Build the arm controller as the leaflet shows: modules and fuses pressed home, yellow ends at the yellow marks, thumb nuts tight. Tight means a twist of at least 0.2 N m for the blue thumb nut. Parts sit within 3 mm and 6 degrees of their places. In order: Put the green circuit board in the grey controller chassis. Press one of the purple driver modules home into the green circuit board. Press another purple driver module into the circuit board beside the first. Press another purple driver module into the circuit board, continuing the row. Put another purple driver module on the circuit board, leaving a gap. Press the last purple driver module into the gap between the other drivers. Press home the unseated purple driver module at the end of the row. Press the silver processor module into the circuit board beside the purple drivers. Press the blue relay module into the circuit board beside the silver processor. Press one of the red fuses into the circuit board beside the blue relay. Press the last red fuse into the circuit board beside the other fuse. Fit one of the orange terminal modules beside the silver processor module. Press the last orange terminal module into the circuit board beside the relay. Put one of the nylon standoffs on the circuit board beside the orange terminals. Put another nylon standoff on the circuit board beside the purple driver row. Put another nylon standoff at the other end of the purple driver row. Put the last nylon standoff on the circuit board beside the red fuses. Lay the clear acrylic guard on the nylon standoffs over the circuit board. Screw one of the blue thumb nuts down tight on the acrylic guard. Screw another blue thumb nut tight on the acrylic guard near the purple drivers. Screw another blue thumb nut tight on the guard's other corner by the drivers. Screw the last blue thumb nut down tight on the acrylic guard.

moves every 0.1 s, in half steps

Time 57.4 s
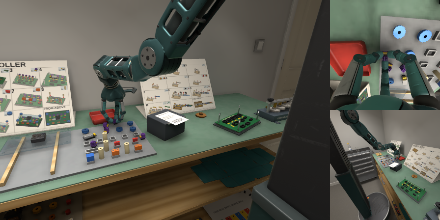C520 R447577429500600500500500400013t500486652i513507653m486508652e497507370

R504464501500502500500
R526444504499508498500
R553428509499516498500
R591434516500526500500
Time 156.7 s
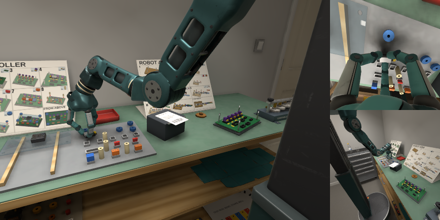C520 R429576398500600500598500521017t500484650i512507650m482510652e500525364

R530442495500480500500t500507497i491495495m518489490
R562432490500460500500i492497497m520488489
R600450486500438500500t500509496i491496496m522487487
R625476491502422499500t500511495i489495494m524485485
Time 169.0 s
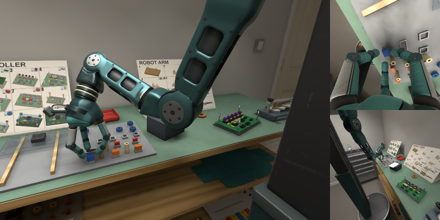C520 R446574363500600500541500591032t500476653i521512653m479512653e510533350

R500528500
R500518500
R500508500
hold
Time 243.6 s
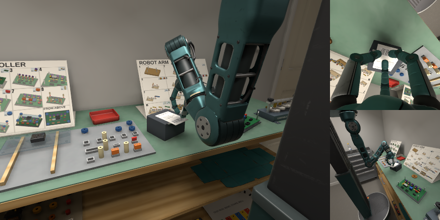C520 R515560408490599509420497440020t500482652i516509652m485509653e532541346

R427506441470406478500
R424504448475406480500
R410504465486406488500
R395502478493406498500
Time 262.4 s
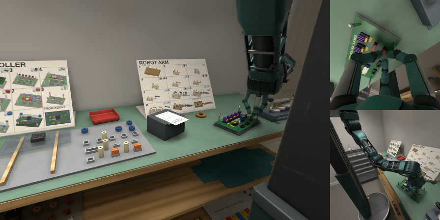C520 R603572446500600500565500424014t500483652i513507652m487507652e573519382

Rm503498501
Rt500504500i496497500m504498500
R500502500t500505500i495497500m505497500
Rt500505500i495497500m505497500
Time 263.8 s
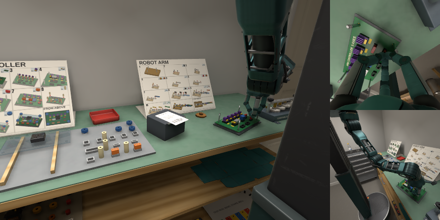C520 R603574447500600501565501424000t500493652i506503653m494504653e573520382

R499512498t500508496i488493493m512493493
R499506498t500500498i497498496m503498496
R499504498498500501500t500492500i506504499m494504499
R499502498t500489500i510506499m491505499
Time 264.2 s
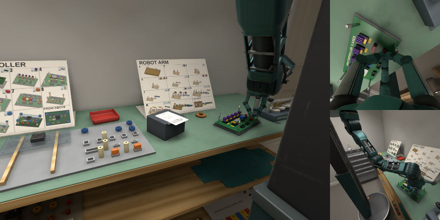C520 R603574446500600500565500424003t500489651i507504651m491505652e573520382

R500498500t500490501i511507500m492505500
R501494502i512507502
R501490504i510506502
R501486504
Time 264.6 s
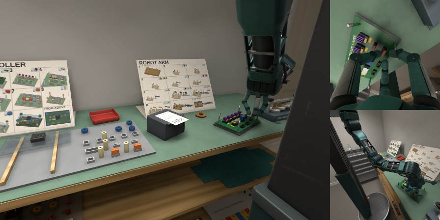C520 R603573446500600500564500424022t500481652i519511652m484509652e573520382

R501482502
R500476500t500501500
Ri500500501
R500496500i497498500
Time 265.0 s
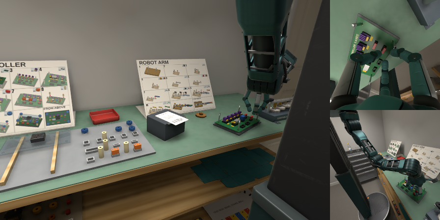C520 R603569446500600500565500424023t500482652i521512653m484509652e573520382

R500500500i496498499
Ri496498499
R500498500
R498490501e498492501
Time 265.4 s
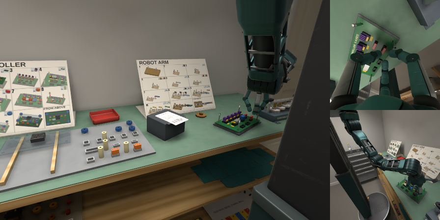C520 R603569446500600500565500424020t500482652i516510652m484509652e573519382

R498474501e498476501
R500458500e500462500
R499450498e500458500
R499450498e500458500
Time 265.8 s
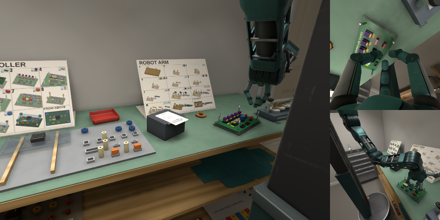C520 R603559446500600500565500424020t500482652i516509652m484509652e573513382

R500460500e500460500
R500476500e499462498
R500492500
R500500500
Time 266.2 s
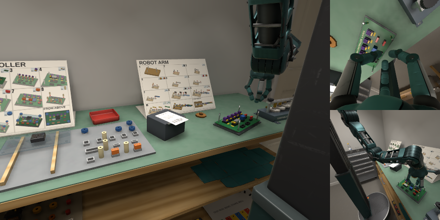C520 R603555446500600500565500424020t500482652i516509652m484509652e573505382

hold
hold
hold
R474500489500492500500
R442502476500482500500
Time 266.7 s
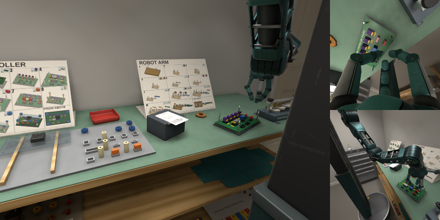C520 R601555446500600500566500425020t500482652i516509652m484509652e572507381

R409506461500472500500
R384506450500464500500
R374508442500460500500
R376508442500458500500
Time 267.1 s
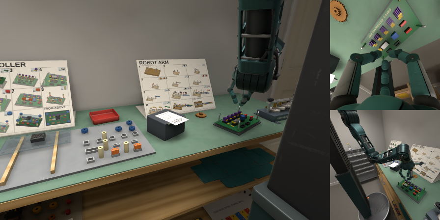C520 R578556436501600501583500444020t500482652i516509652m484509652e559517372

R381508444500458500500
R382508450502458499500
R387508459507458496500
R388508463511458495500
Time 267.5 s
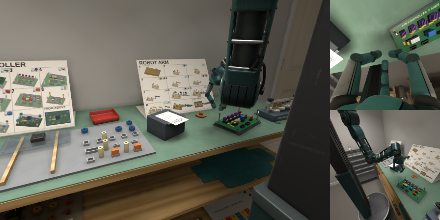C520 R553558425503600505596499473020t500482652i516509652m484509652e546524360

R388508461510458497500
R386506455506458500500
R386506447502460501500
R383508439499460502500
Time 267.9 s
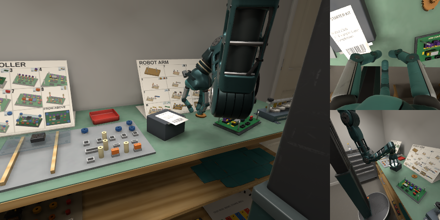C520 R528559415502599511600497503020t500482652i516509652m484509652e538527349

R383508433495458504500
R388508428492458502500
R393508424490458501500
R397508423489458499500
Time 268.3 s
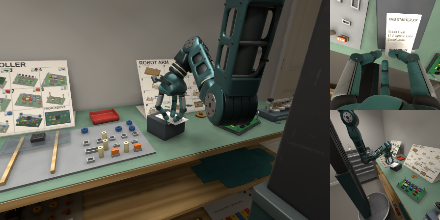C520 R504561399500600507594498534020t500482652i516509652m484509652e535528342

R403508423489460499500
R406508426489460499500
R407506434494458500500
R405506441496458501500
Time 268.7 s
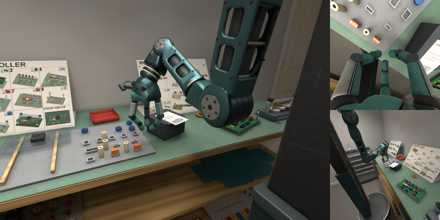C520 R484563383501600501579498561020t500482652i516509652m484509652e533528343

R406508445499460502500
R410508450499460502500
R428504461499468502500
R448502472499478502500
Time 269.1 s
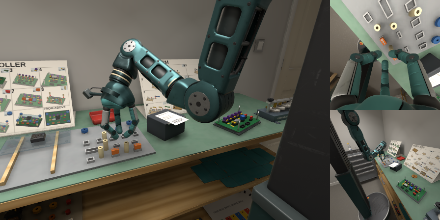C520 R465564372501600501559499581020t500482652i516509652m484509652e524526347

R473502485499488502500
hold
R499500502498500501500
hold
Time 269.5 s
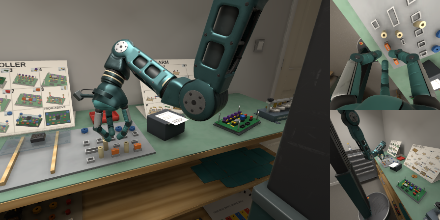C520 R462564371500600501554500584020t500482652i516509652m484509652e522526348

hold
R501522504500502500500t500496500i502501500m497502500
R500546508i503502500m496502500
R500554506500502500500t500496500
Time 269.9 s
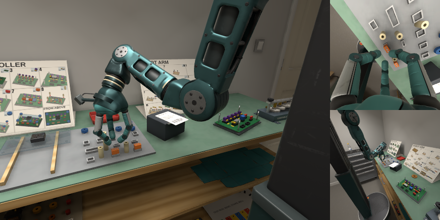C520 R462569371500600500555500584024t500479652i517510652m482510652e523526348

R501550504
R501540502
R500528500
R500514500
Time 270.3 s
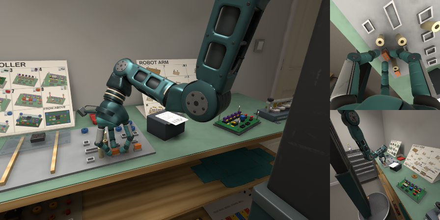C520 R462578372500600500555500583028t500477652i519511652m481511652e524526347

hold
hold
Rt500502500i498499500m502499500
Rt500505500i496498500m504498500
hold
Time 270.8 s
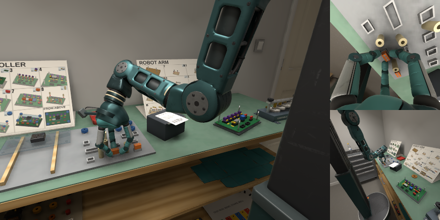C520 R462579372500600500555500583023t500481652i517510652m483510652e524526347

Rt500505500i496498500m504498500
Rt500505500i496498500m504498500
R500498500t500505500i496498500m504498500
R500492500t500503499i496497498m504497498
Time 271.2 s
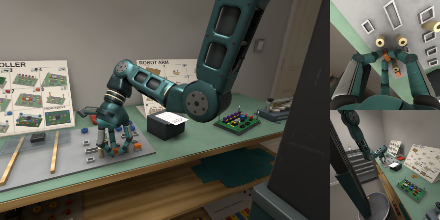C520 R462578372500600500555500583017t500484653i515509653m485509653e524526347

R500486500t500508495i488493493m512493493
R500476500t500514492i480489487m518490488
R502462501500504500500t500515492i479488487m518490489
R514442512500518500500t500508496i483490490m506497497
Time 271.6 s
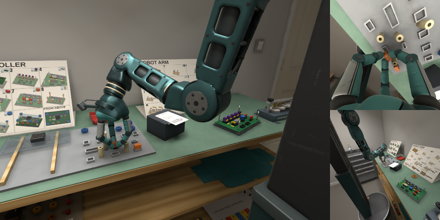C520 R462571373500600500558500582011t500487651i516509653m491505649e524526347

R530426524500536500500i485491491
R553424542500558500500i483490490m506497497
R571432560500576500500t500509495i480488487m508496495
R584456570499584498500t500511494i478486485m510496494
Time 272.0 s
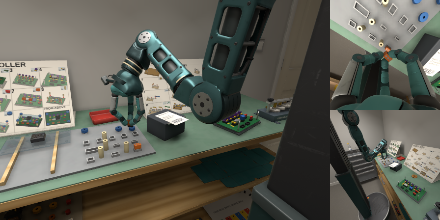C520 R475556383499600500588500547011t500487651i515509652m491505650e528527346

R592480574499586498500i477486485m511495494
R601496578499586498500t501511494i479487487m511496494
R610500579501586498500t501511494i479487486m511496494
R618502579501586498500t501511494i479486486m511496494
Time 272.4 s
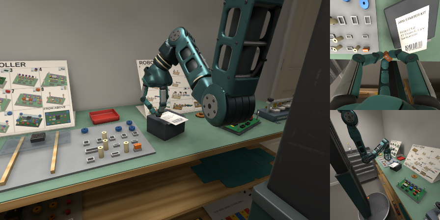C520 R497555399500600499599500485011t500487651i515509652m491505649e534528343

R626502577501586498500t501511494i479486486m511497494
R633502574501586498500t501511494i479486486m511497494
R641502570501586498500t501511494i479486486m511497495
R648502566501586498500t501511494i479485486m511498495
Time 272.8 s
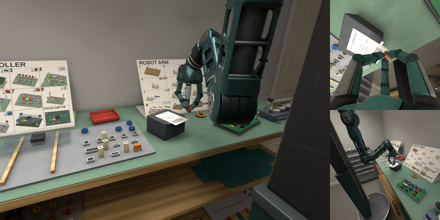C520 R526555415499600499570500429011t500488651i515509652m491505650e537528344

R654502560501586496500t501511494i479485486m511498495
R661500553501588496500t501511494i479485486m511498495
R662500545501586496500t501511494i479485485m511498495
R664502536501586496500t501511494i479485485m511499495
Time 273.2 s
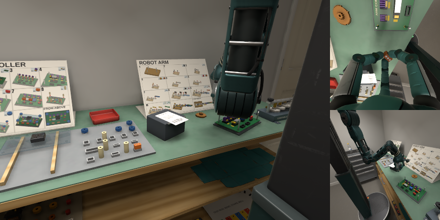C520 R560555425499600499513499401011t500487651i515509652m491505650e542526352

R659502529501582496500t501511494i479485485m510499495
R631500519501568498500t501511494i479485485m510499495
R593500509501548498500t502511494i479485485m510500496
R549500504499526496500t502511494i479484485m510500496
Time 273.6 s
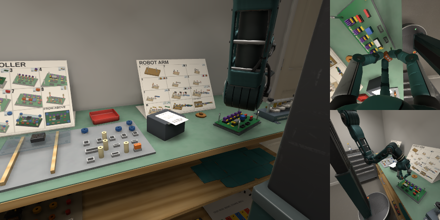C520 R583555429499600500472500404011t500487651i515509652m491505650e549524359

Rt502511494i479484485m510500496
Rt502508496i481486487m506502498
Rt501506497i484487490m504504500
R498502501502496499500t501506497i484487490m504503500
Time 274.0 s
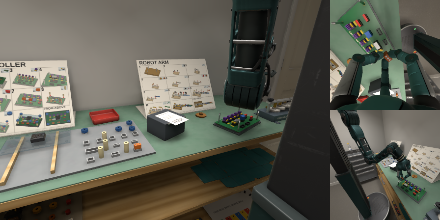C520 R585555429500600500468500405011t500487651i515509652m490506650e550524360

R489502505500482500500t501506497i481486487m504503499
R476502511500462500500t501507497i481485487m505503499
R457502515498436501500t501507497i481485487m505503499
R443504513498418499500t501507497i481485487m505503499
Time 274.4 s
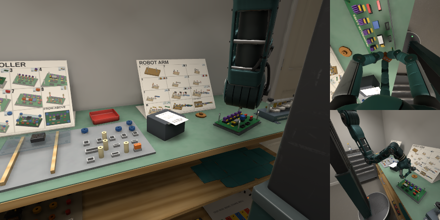C520 R578555431501600499504499400010t500488651i511506650m486508652e550524361

R442504507499410498500t501507496i483487487m509500496
R443504499500410500500t501507496i485488488m516496492
R449504490498408501500t501508495i483488487m518495490
R455504484498408501500t501509495i483487487m519494490
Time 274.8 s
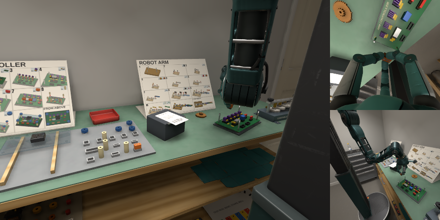C520 R566556430503600499566497425009t500489650i510506650m486508652e549523363

R464504484500410500500t501508496i483488487m519494491
R474504491505410494500t501508496i483488487m519494490
R499502523521412481500t501508496i483488487m519494490
R523500560538416467500t501508496i483488487m520494490
